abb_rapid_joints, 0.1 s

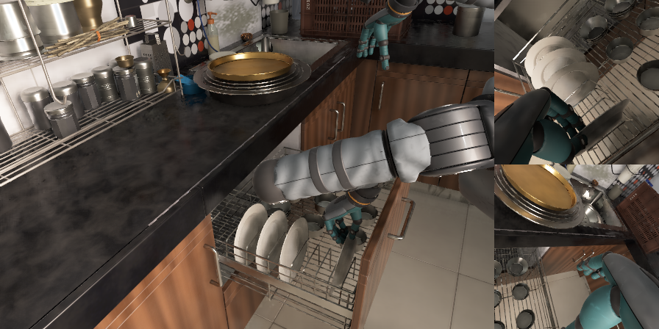R joints 111 11 -85 76 -106 88 -115, 528 23 1025, 0 0 -100, 100 0 0, 96, tips 15 -12 123, 21 106 124, 4 106 125, -13 107 122, -28 104 102. L joints 51 54 -95 128 29 -88 121, 304 174 660, -20 -16 -97, -76 -60 26, 0, tips 15 -36 123, 21 -50 125, 4 -49 123, -12 -47 121, -28 -49 109. Torso joints 618. Camera -300 543 1318, 82 -17 -54, -24 -97 -6
T_ROB_R: MoveAbsJ [111.1,10.5,-84.9,75.6,-105.8,88.1,-115.4], vmax, fine, tool0;
T_ROB_R: g_MoveTo 96.0;
T_ROB_R: Set_thumb [14.9,-12.0,123.1];
T_ROB_R: Set_index [21.1,105.6,124.2];
T_ROB_R: Set_middle [3.9,106.3,125.3];
T_ROB_R: Set_ring [-12.6,106.7,121.6];
T_ROB_R: Set_little [-28.2,104.3,102.2];
T_ROB_L: MoveAbsJ [51.3,53.9,-95.5,127.9,29.1,-88.0,121.3], vmax, fine, tool0;
T_ROB_L: g_MoveTo 0.0;
T_ROB_L: Set_thumb [15.4,-36.2,123.4];
T_ROB_L: Set_index [21.2,-50.3,124.8];
T_ROB_L: Set_middle [4.5,-49.1,123.3];
T_ROB_L: Set_ring [-11.7,-46.9,120.9];
T_ROB_L: Set_little [-27.5,-49.2,109.5];
Set_torso [618.2];

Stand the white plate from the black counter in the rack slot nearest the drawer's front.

T_ROB_R: MoveAbsJ [111.0,10.6,-85.0,75.7,-105.8,88.1,-115.3], vmax, fine, tool0;
T_ROB_L: MoveAbsJ [49.6,53.2,-95.6,122.2,31.1,-82.1,120.0], vmax, fine, tool0;
T_ROB_L: Set_thumb [15.0,-58.7,114.1];
T_ROB_L: Set_index [19.7,-33.6,116.2];
T_ROB_L: Set_middle [5.0,-44.7,121.0];
T_ROB_L: Set_ring [-11.2,-43.9,119.5];
T_ROB_L: Set_little [-27.0,-48.6,109.3];
